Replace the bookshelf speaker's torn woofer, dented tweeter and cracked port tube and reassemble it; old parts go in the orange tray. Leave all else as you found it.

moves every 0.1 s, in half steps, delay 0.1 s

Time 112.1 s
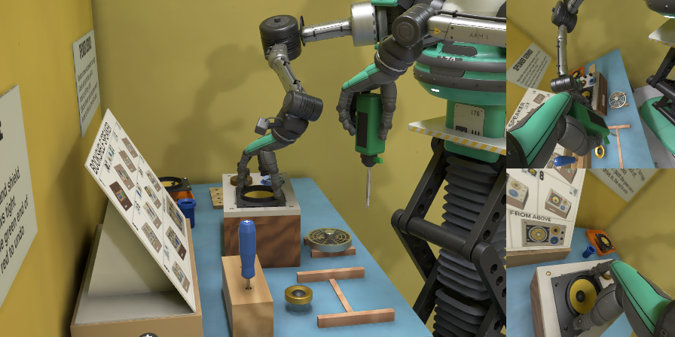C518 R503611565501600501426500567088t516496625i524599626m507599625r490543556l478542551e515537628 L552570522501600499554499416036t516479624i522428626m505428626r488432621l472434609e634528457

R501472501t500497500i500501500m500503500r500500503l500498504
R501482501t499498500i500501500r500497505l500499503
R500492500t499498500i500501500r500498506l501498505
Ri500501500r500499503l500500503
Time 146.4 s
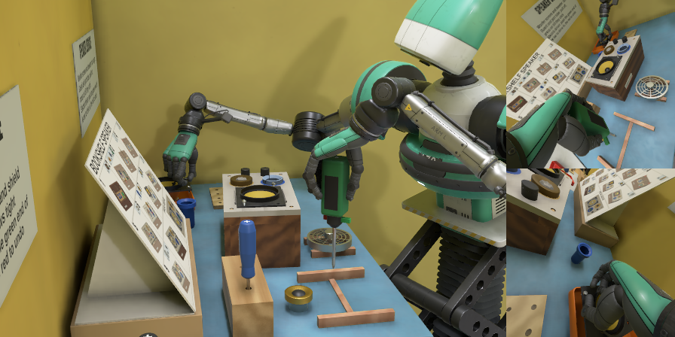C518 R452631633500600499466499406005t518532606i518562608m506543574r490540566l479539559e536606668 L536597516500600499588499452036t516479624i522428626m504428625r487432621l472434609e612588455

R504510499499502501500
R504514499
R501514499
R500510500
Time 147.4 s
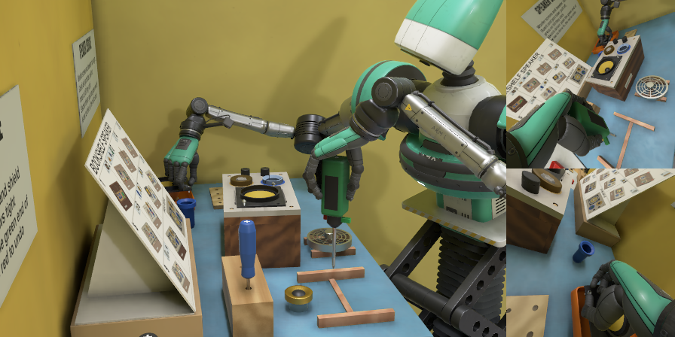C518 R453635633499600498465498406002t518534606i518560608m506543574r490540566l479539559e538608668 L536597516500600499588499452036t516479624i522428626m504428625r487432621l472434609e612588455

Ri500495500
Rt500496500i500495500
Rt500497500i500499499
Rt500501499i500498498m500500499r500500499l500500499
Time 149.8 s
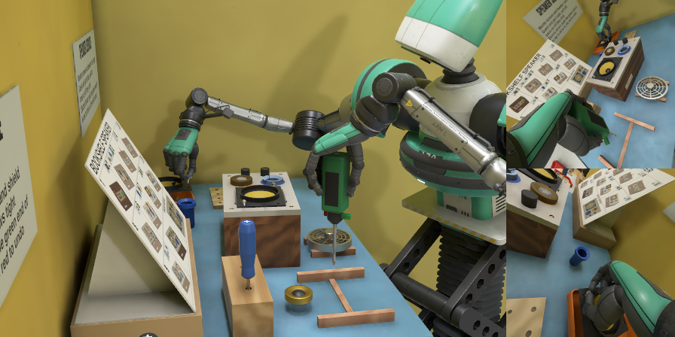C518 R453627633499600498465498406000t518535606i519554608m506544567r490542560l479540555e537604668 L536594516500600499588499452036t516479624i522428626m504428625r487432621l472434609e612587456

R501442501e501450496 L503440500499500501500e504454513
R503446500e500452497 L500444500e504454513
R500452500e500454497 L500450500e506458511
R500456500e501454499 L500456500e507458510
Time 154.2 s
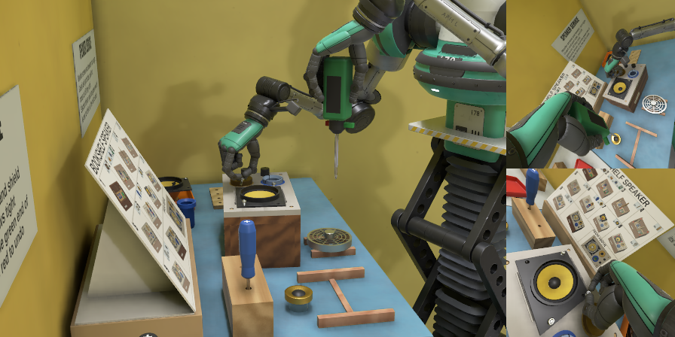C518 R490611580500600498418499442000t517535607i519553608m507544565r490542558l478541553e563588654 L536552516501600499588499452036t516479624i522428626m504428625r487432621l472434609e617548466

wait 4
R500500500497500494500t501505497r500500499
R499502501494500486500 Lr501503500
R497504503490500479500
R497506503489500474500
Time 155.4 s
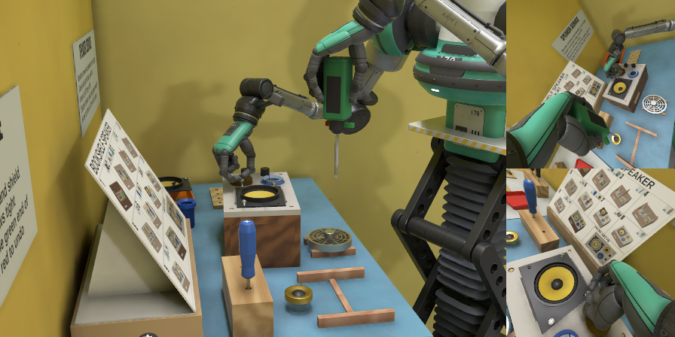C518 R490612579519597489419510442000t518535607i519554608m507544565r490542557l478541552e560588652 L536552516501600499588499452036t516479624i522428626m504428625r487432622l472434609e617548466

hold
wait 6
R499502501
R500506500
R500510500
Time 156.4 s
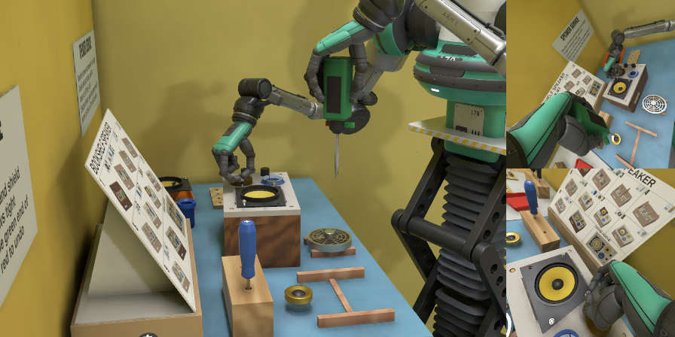C518 R490612580521597488419510442000t518535607i519554608m507544565r490542557l478541552e560588651 L536552516501600499588499452036t517479624i522428626m504429625r487432622l472434609e617548466

R500510500
hold
hold
hold
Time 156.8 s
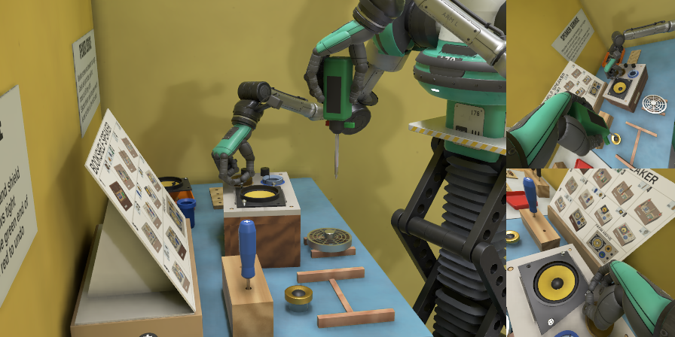C518 R490614579521597488419510442000t518535607i519554608m507544565r490542557l478541552e561589651 L536552516501600499588499452036t517479624i522428626m504429625r487432622l472434609e617548466

R501500501
hold
R503504500
hold
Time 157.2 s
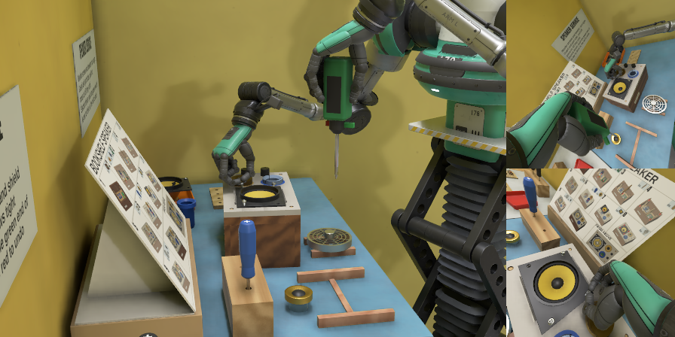C518 R490614579521597488419510442000t518535607i519554608m507544565r490542557l478541552e561589651 L536552516501600499588499452036t517479624i522428626m504429625r487432622l472434609e617548466

R500504500
hold
R500500500
hold
Rt501504498
Rt500501500i500499500
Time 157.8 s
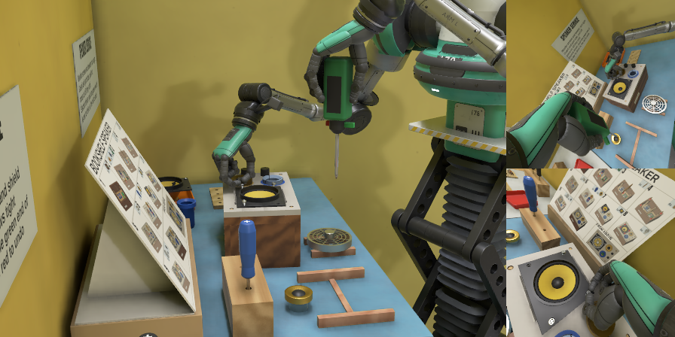C518 R490615579521597488419510442000t518535607i519554608m507544565r490542557l478541552e561589651 L536552516501600499588499452036t517479624i522428626m504429625r487432622l472434609e617548466

R500498500t500499500i500501500
R500496500t500498500i500502500
R500494500t500497500i500503500
R500484503500502500500t500495500i499507500m500500502r500500502l500500502
R496474510500504500500t500497500i499507500m500499506r500500503
R483476531500514503500t500500499m500500506r500499504l501498503
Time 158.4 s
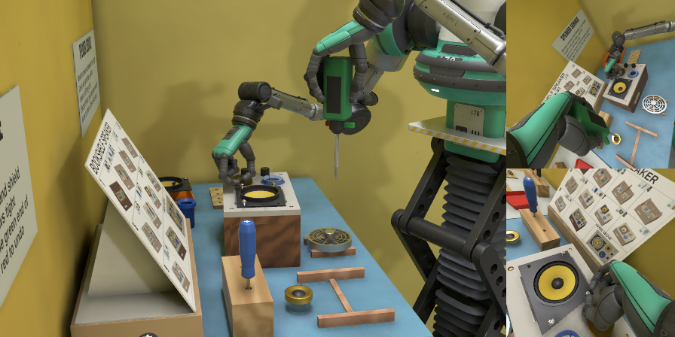C518 R490613580521597488419510442004t518532607i519557608m506544565r490542558l478541553e561588651 L536552516501600499588499452036t517479624i522428626m504429625r487432622l472434609e617548466

R470486555503526506500t500501500m500500506r500500504l501498503
R461500572503534506500t500501500m500500504r500500502l500500503
R458508577504536504500r500500502l500500503
R457514579506538506500r500500502e521504507 Li498522494r501505499
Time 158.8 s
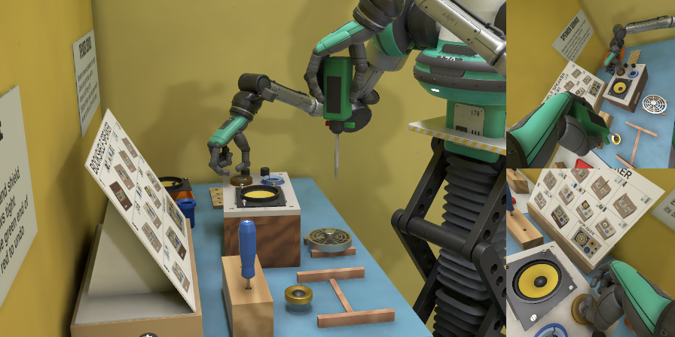C518 R485610589516598487411508456006t518531606i518562608m507543573r490542562l479540557e562588654 L536552516501600499588499452036t517479624i522428626m504429625r487432622l472434609e617548466

R457516579506538506500m500500501
R457518579506538506500r500499501l500500501
R457518579507538504500r500499501
R457520579507538504500
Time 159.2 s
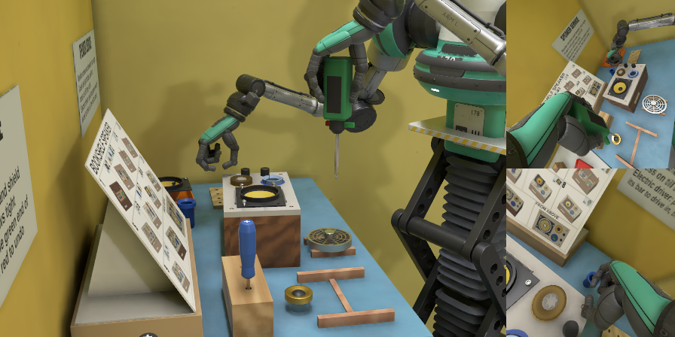C518 R474614608508599487401506485006t518532606i518562608m507543574r490541565l478540559e566588656 L536552516501600499588499452036t517479624i521428626m504429625r487432622l472434609e617548466

R456520577507538504500r500499501
R456520577507538504500l501499500
R456520577508538503500
R456520577508538503500
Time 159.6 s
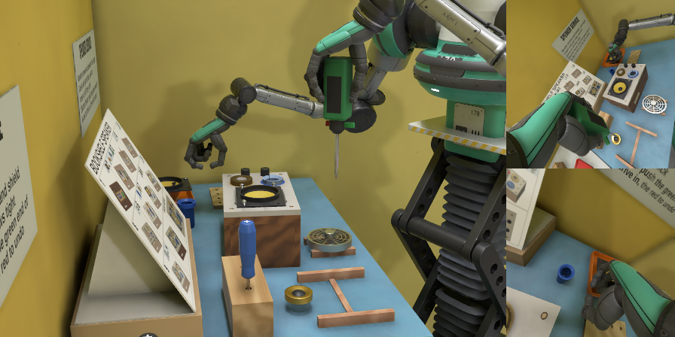C518 R466618622504599489400505508006t518532606i518562608m507543574r490540566l478539559e566588655 L536552516501600499588499452036t517479624i521428626m504429625r487432622l472434609e617548466

R456520577508536503500
R456524577508536503500
R456526577508538503500 Lt501462486r501506498
R458530572507536501500
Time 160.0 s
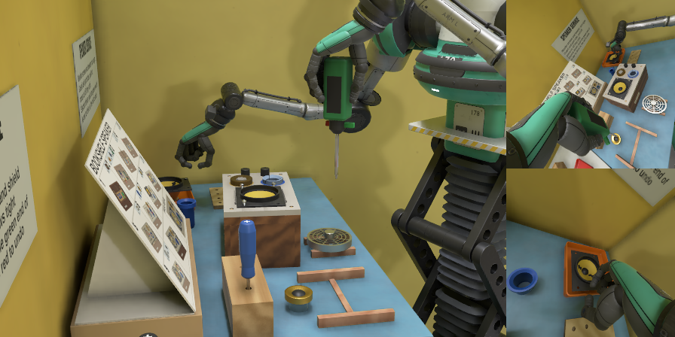C518 R457623638500600494406503534006t518532606i518562608m507543574r490540566l479539559e562588654 L536552516501600499588499452036t517479624i521428626m504429625r487432622l472434609e617548466

R464532563508532500500
R474530545506522500500
R486524525504512501500
R494516511
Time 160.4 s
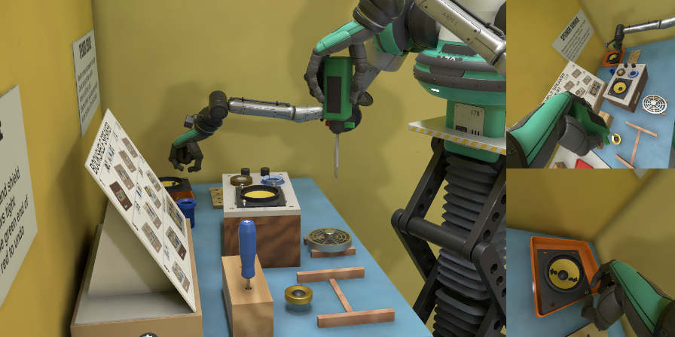C518 R450629651500600498416501554006t518532606i518562608m507543574r490540566l479539559e555586650 L536552516501600499588499452036t517479624i521428626m504429625r487433622l472434609e617548466

R499508501501502501500
R500502500
hold
R500498500
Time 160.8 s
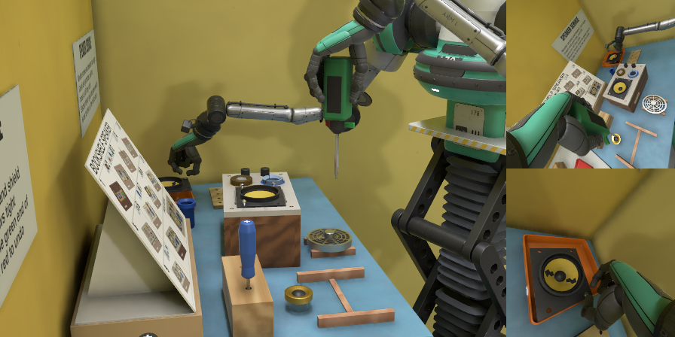C518 R449632653499600499417500556006t518532606i518562608m507543574r490540566l479539559e555586650 L536552516501600499588499452036t517479624i521428626m504429625r487433622l472434609e617548466

Lt500461485r501505499
hold
hold
R500504500
R500510500
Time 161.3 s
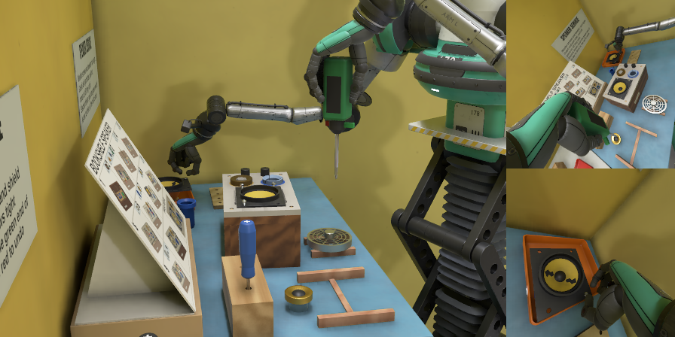C518 R449632653499600499417500556006t518532606i518562608m507543574r490540566l479539559e555586650 L536552516501600499588499452036t516479624i521428626m504429625r487432622l472434609e617548466

R500516500
R501514501
R503508500
hold
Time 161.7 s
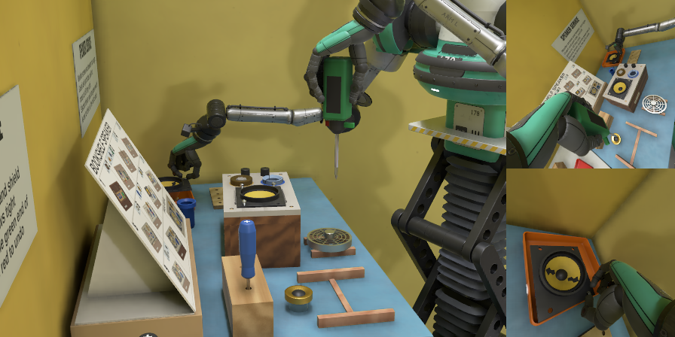C518 R449635653499600499417500556006t518532606i518562608m507543574r490540566l479539559e555587649 L536552516501600499588499452036t516479624i521428626m504429625r487432622l472434609e617548466

hold
R500500500
Rt500503500i500497500
Rt500505500i500495500
Ri500495500
Ri501495500
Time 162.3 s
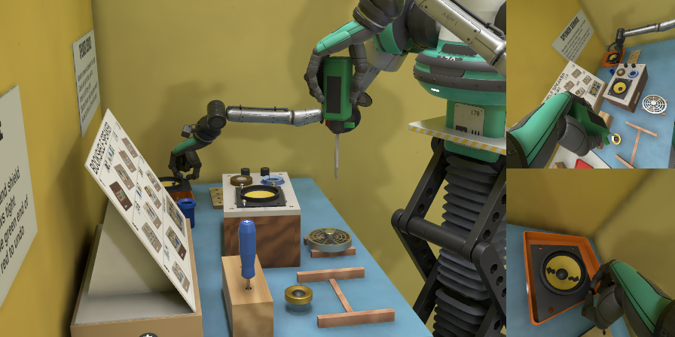C518 R449635653499600499417500556002t518534606i518560608m507543574r490540566l479539559e555587649 L536552516501600499588499452036t516479624i521428626m504429625r487432622l472434609e617548466

Ri501495500
Rt500501500i501495500
Rt500499499i500499499
Rt500502498i500498498m500500497r500501498l500501498
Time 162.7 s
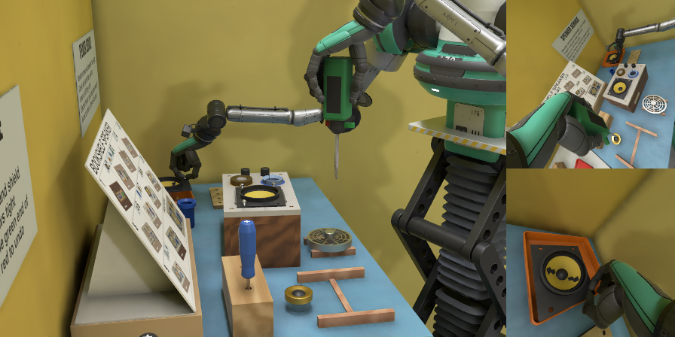C518 R449635653499600499417500556000t517536607i519555609m507543574r490540566l479539559e555587649 L536552516501600499588499452036t516479624i521428626m504429625r487432622l472434609e617548466

Rr500500497l500500497
Rt501504498i501496498m500500497r500500497
Rm500500497r500500497l501500497
Rm500500497r500500497
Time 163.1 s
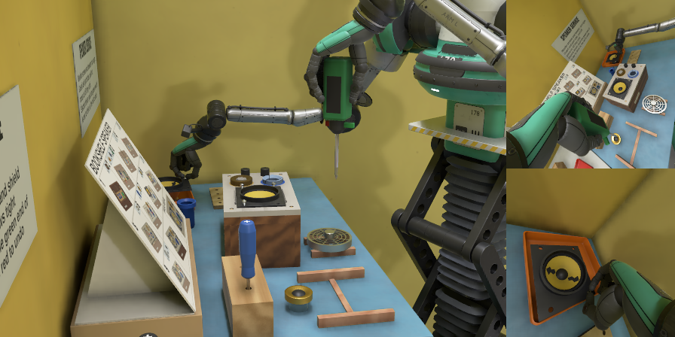C518 R449635653499600499417500556000t518536606i519555608m507543571r490540563l479539557e555587649 L536552516501600499588499452036t516479624i521428626m504429625r487432622l472434609e617548466

Rm500500497r500500497l501501498 Lt500462486r502506498
R500496500i500497499m500500497r500501497l500501498
R500482500
R503462497500498500500m500500497l500501499
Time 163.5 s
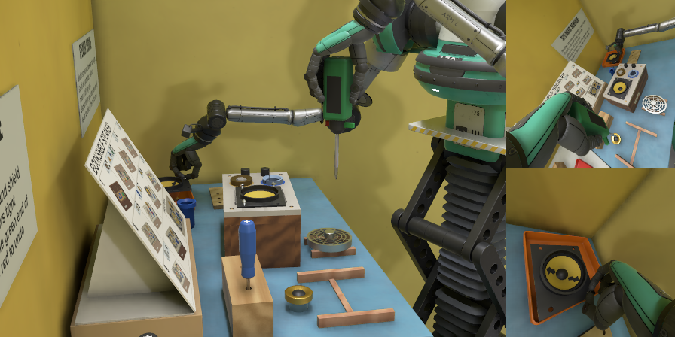C518 R450635653499600499417500556000t518536606i519554608m507543567r490540560l479540554e555587649 L536552516501600499588499452036t516479624i521429626m504429625r488432622l472434609e617548466

R513446482500494500500
R526438461500488500500i500496498m500501498r499501499l500501499
R539444439500482500500e523504514
R547452425499478499500
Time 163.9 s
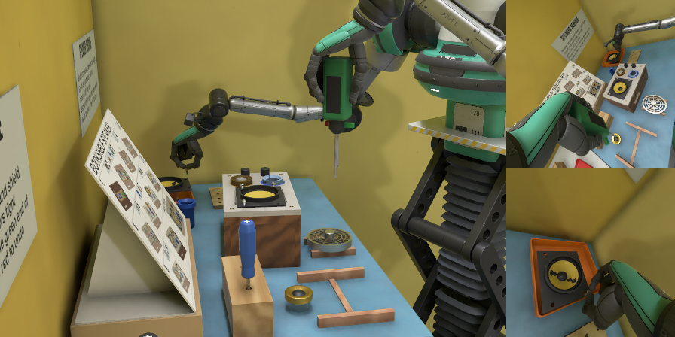C518 R452625649499600499415500553000t518536606i519555608m507544565r490541558l479541553e557587651 L536552516501600499588499452036t516479624i521429626m504429625r488432622l472434609e617548466

R554462416499474499500
R559468409499472499500
R560472407500470500500
R559474406499470499500
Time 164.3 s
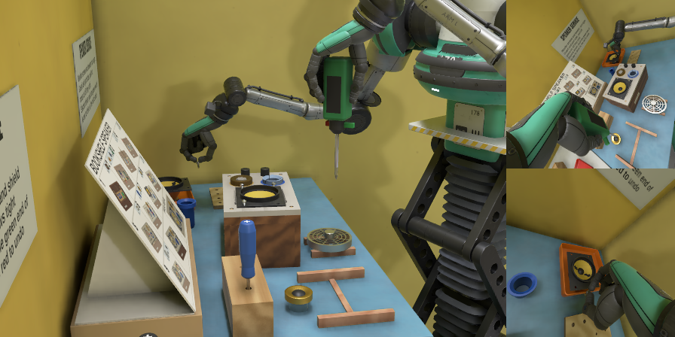C518 R462617632499600499407500537000t518536606i519554608m507544564r490542558l479541552e563589652 L536552516501600499588499452036t516479624i521429626m504429625r488432622l472434609e617548466

R562476406500470497500
R562476406500470497500e510506499
R560478407500470500500e506504497
R559478406499472499500e503504492
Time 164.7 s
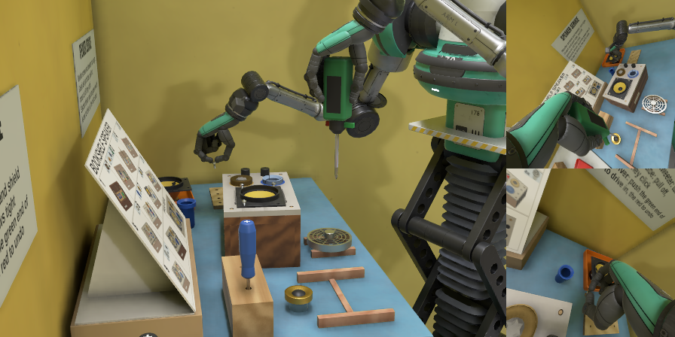C518 R476611611500600499401500514000t518536606i519554608m507544564r490542558l479541552e567591651 L536552516501600499588499452036t516479624i521429626m504429625r488432622l472434609e617548465

R559476406499472499500e499504484
R560474407499470499500e494504483
R560476407500470500500
R560476407500472500500
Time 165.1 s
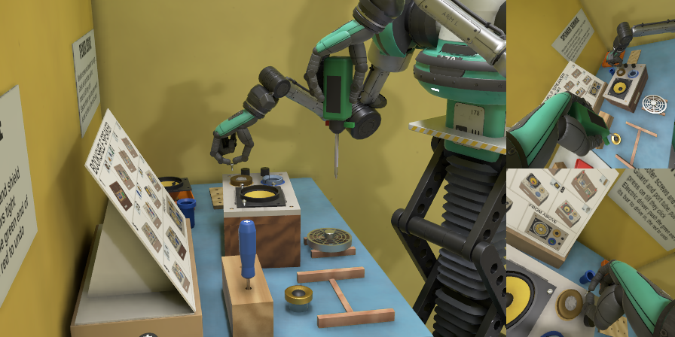C518 R487606591500600499400500494000t518536606i519554608m507544564r490542558l478541552e566592648 L536552516501600499588499452036t516479624i521429626m504429625r488432622l472434609e617548466

R559478406499472499500
R562482406499470499500
R562490406499470499500
R560500407500470500500
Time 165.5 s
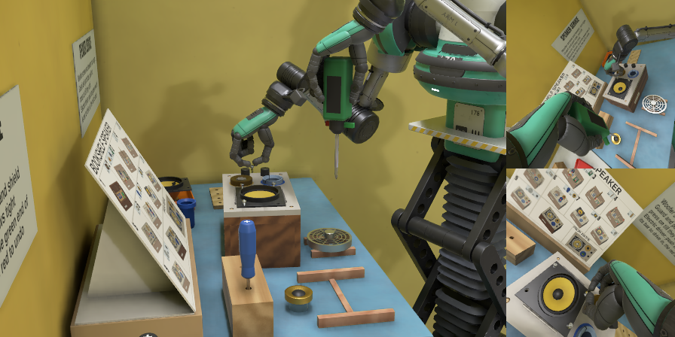C518 R498602574500600499403500476000t518536606i519554608m507544564r490542558l479541552e564593643 L536552516501600499588499452036t516479624i521429626m504429625r488432622l472434609e617548466

R553520417500474500500
R544538431500478500500
R529544458499486499500
R514538483
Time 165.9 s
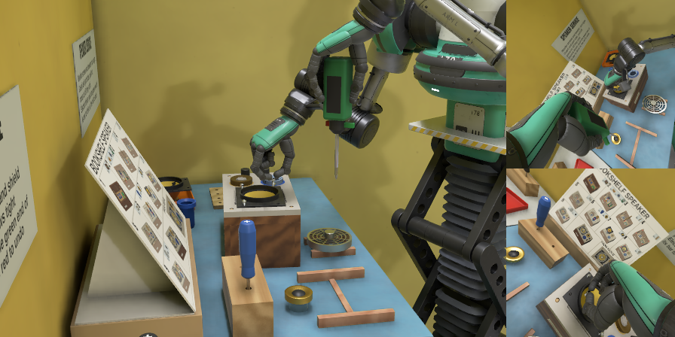C518 R508606557500600500409500459000t518536606i519554608m507544564r490542558l479541552e564595636 L536552516501600499588499452036t516479624i521429626m504429625r488432622l472434609e617548466

R503524497
R501512501
hold
hold
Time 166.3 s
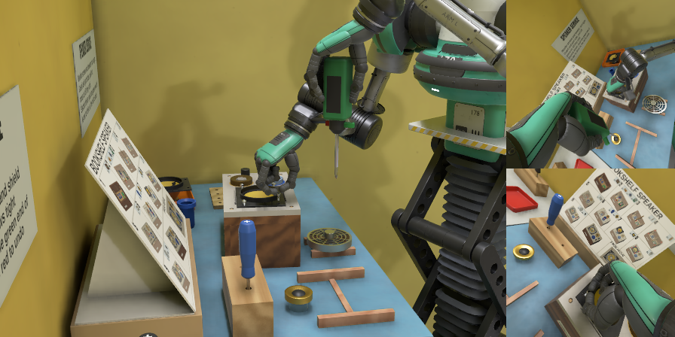C518 R510611554501600499410500456000t518536606i519554608m507544564r490542558l479541552e566595636 L536552516501600499588499452036t516479624i521429626m504429625r488432622l472434609e617548466

Rt500503499i501495497
hold
hold
hold
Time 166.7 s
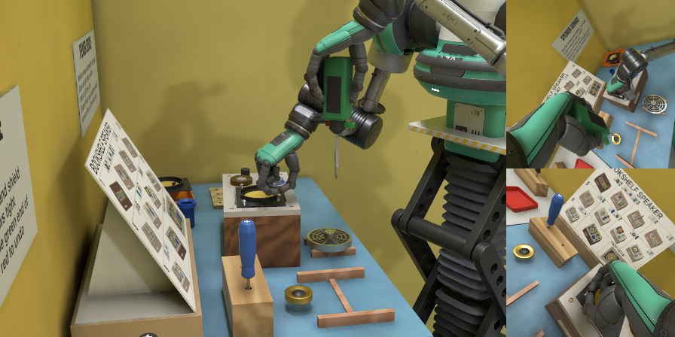C518 R510611554501600499410500457000t518535606i519554608m507544564r490542558l479541552e566595636 L536552516501600499588499452036t516479624i521429626m504429625r488432622l472434609e617548466

R500500500
hold
hold
hold
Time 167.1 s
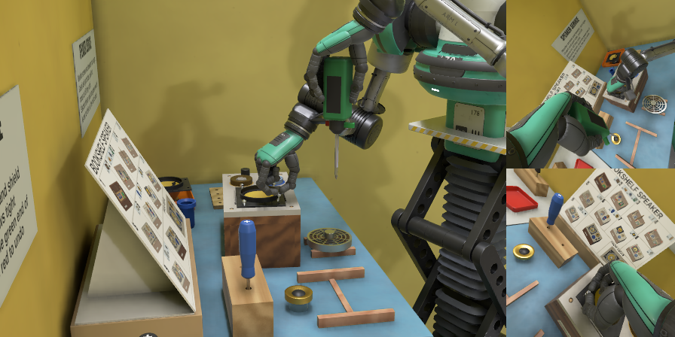C518 R510611554501600499410500457000t518535607i519554608m507544564r490542558l479541552e566595636 L536552516501600499588499452036t516479624i521429626m504429625r488432622l472434609e617548466

R500502500
R501508499
R501510499
R501510499
hold
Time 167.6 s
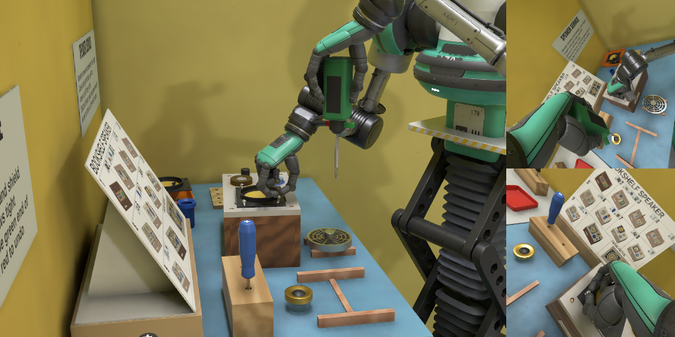C518 R510613554501600499410500457000t518535607i519554608m507544564r490542558l479541552e566595636 L536552516501600499588499452036t516479624i521429626m504429625r488432622l472434609e617548466

Ri501497498
Rt500502499m500500502r500500501l500499501
Ri500498498m500500503
Rr500500502l500499502
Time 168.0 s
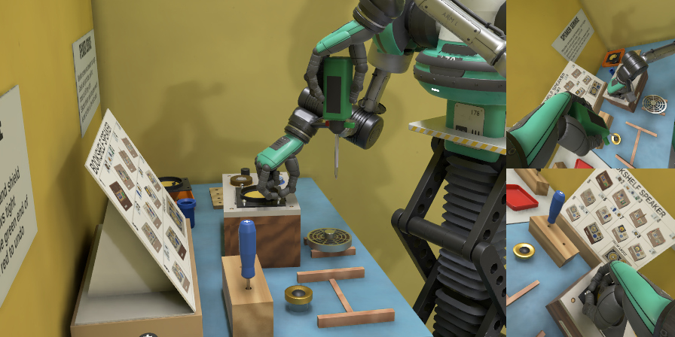C518 R510613554501600499410500457000t518535607i519554608m507544564r490542558l478541552e566595637 L536552516501600499588499452036t516479624i521429626m504429625r488432622l472434609e617548466

R501500501t500503499i500498499
R501502501 Lt501462486i500521494m500513496r500506498
R500504500
R500506500
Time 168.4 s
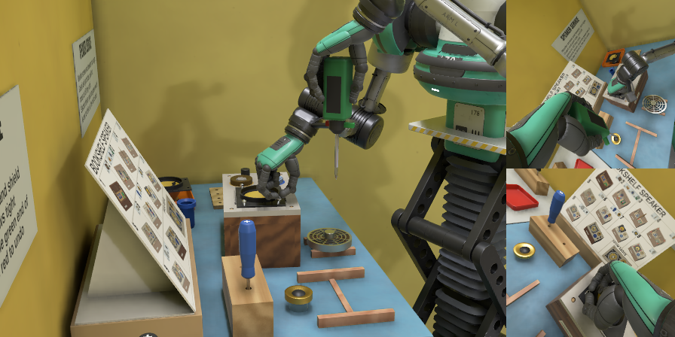C518 R510614554501600499410500457000t518535607i519554608m507544567r490542560l478540554e567595637 L536552516501600499588499452036t516479624i522428626m504428626r487432622l472434609e617548466

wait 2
Rm500499501r500500501
hold
Rt500502499m500500501
Rt500501500i500499500m500501500r500500499
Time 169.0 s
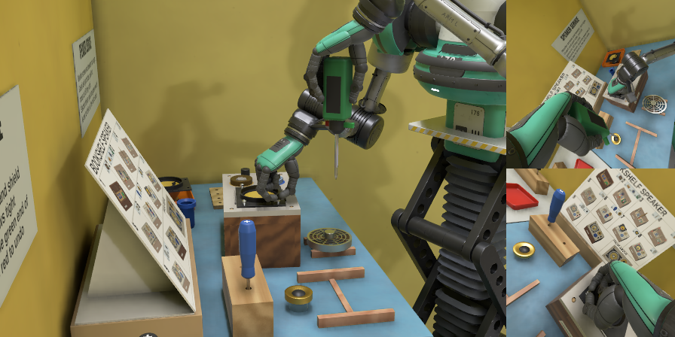C518 R510615554501600499410500457000t518536607i519555608m507544568r490542560l478540554e567595637 L536552516501600499588499452036t516479624i522428626m504428626r487432621l472434609e617548466

R503496500t500499500i500501500m500501499
Rt500498500i500502500
R500494500t500497500i500502500
R499488501t500496500i499504500m500500501r500500501e489498503
R499480501t500496500i499506500m500499504r500499503l500500502
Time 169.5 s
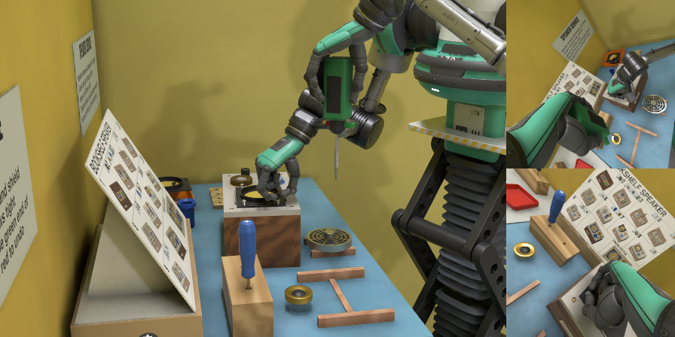C518 R510613554501600499410500457003t517533607i518557608m507545567r490542560l478540554e566595637 L536552516501600499588499452036t516479624i522428626m504428626r487432621l472434609e617548466

R500476500t500498500m500500502r500499504l500500503
R500474500m500500502r500499504
Rm499500504r500500502
Rr500500502l501500501
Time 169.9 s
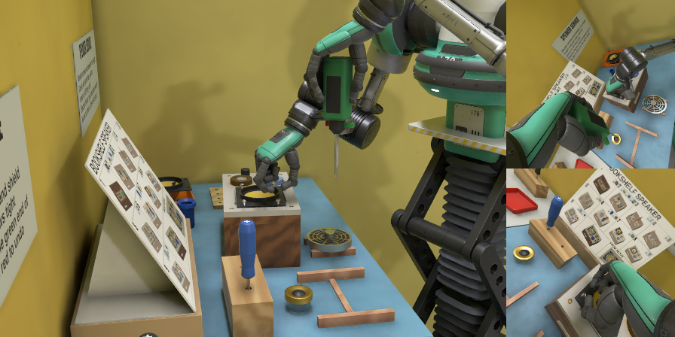C518 R510609554501600499410500457007t517531607i518562608m507544570r490540564l478540557e564595636 L536552516501600499588499452036t516479624i522428626m504428626r487432621l472434609e616548465

hold
Rl500500501
Rm500500501
Rt500497504i499504505m500500505l500499501
Rt500486514i498517515m499503521
Rt501470517i502532516m499524542
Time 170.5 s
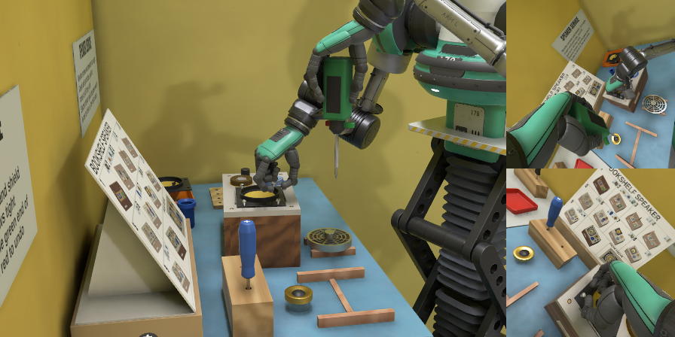C518 R510609554501600499410500457008t517530607i517564610m506543575r490540566l478540559e564595636 L536552516501600499588499452036t516479624i522428626m504428626r487432621l472434609e616548465

R500498500t499464511i505532509m499555544
Rt499473503i504522501m501553528
Rt498486499i505510499m501539508
Rt498494499i503505499m501517500
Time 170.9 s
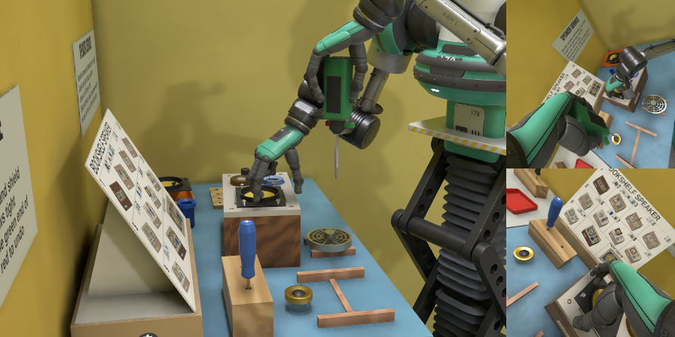C518 R510609554501600499410500457092t517492624i521602625m505595626r490540566l478539559e564595636 L536552516501600499588499452036t516479624i522428626m504428626r487432621l472434609e616548465

hold
hold
hold
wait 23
R504494501497504506500 L487498513500494500500
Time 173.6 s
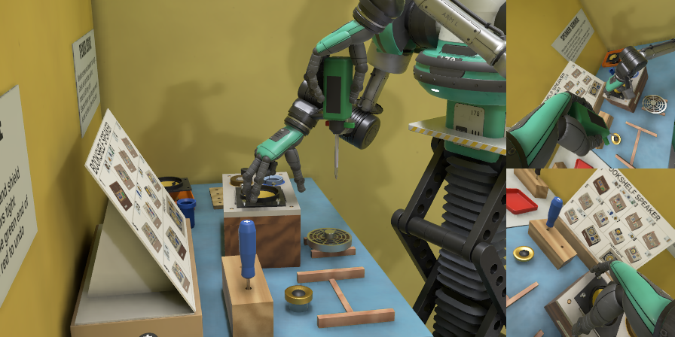C518 R510609554501600499410500457096t515488623i523605624m506606625r490540566l478539559e564595636 L536552516501600499588499452036t516479624i522428626m504428626r487432621l472434609e616548465

R507486501494510511500 L470498527500486500500t502462486
R511476503493516518500 L447496546500478500500
R511468503491522523500 L429496559499472501500
R516464504490526527500 L417498570499466501500
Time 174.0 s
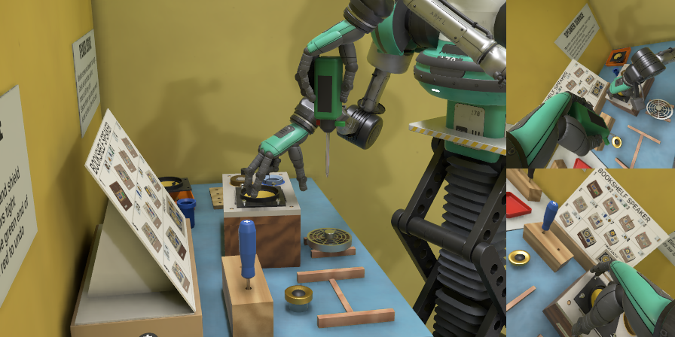C518 R511606554494600496408493462096t515488623i523605624m506606625r490540566l478539559e566595637 L530552520501600499592499460036t516479624i522428626m504428626r487432621l472434609e610547468

R517462503491528528500 L415500573500464503500
R518462502493528530500 L413502574501462501500
R517462500493530530500 L415506573501462501500
R516464502494530531500 L415514573500464503500
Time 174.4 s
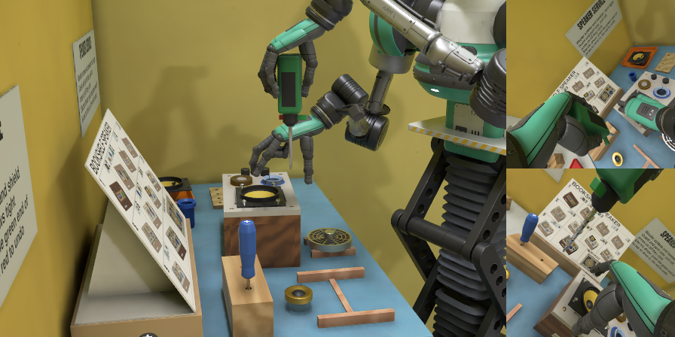C518 R513598555471595494406470484096t515488623i523605624m506606625r490540566l478539559e572597635 L511553537501600500599499487036t516479624i522428626m504428626r487432621l472434609e590542485

R516464502497528531500 L417524570500466503500
R514464500501526530500 L426540562499468501500e454480573
R514468500501526527500 L440554550499474501500e468472554
R511474500501520521500 L464552529500484503500e483470525
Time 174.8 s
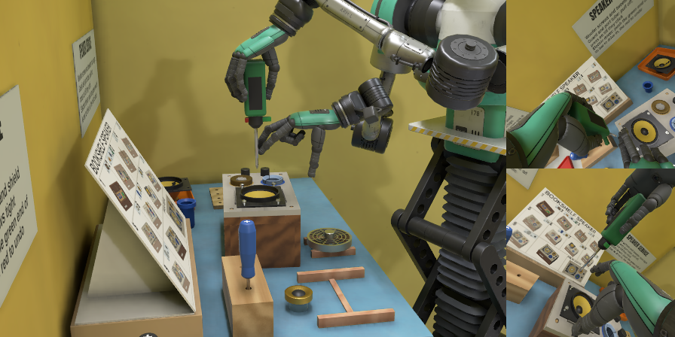C518 R515591555451587501413451503096t515488623i523605624m506606625r490540566l478539559e573598629 L495560550501600499600499510036t516479624i522428626m504428626r487432621l472434609e580537500

R509484497500512514500 L484540513500492503500e496478504
R504490499501506507500 L496522501e500482494
L500508500e500486494
L500500500
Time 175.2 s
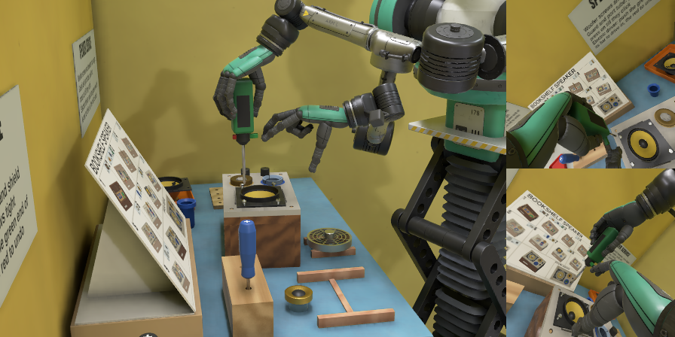C518 R517588555444583506418444510096t515488623i523605624m506606625r490540566l478539559e573599627 L492568553500600499599500515036t516479624i522428626m504428626r487432621l472434609e579533500

R500498500
hold
hold
hold
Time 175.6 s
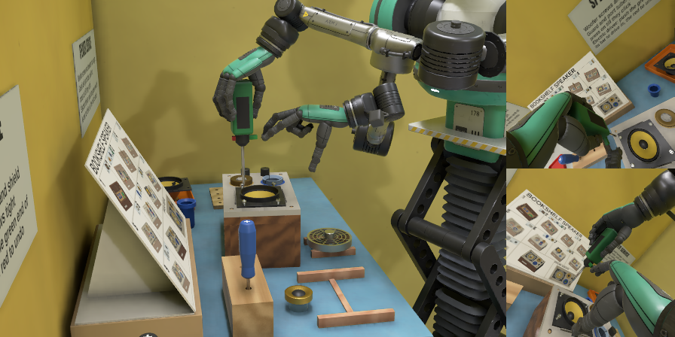C518 R516588555444583506418444510096t515488623i523605624m506606625r490540566l478539559e573599627 L492568553500600499599500515036t516479624i522428626m504428626r487432621l472434609e579533500

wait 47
R496496501497502500500
R490494501496502499500
R486496500
R483498497
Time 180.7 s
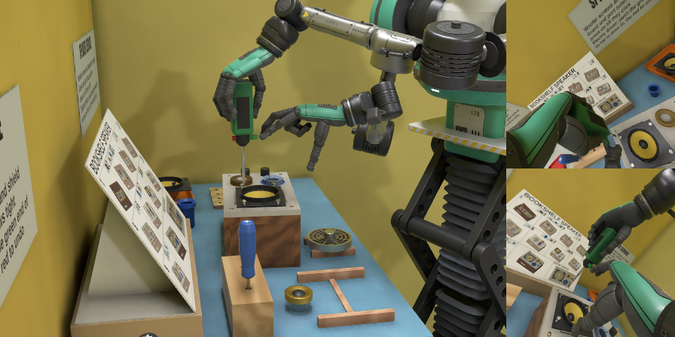C518 R515587556445583505418445512096t515488623i523605624m506606625r490540566l478539559e573599626 L492568553500600499599500515036t516479624i522428626m504428626r487432621l472434609e579533500

R484500496
R486500497i501502500 L503498500i498522493m500514495r502506498
R490500499
R494498500
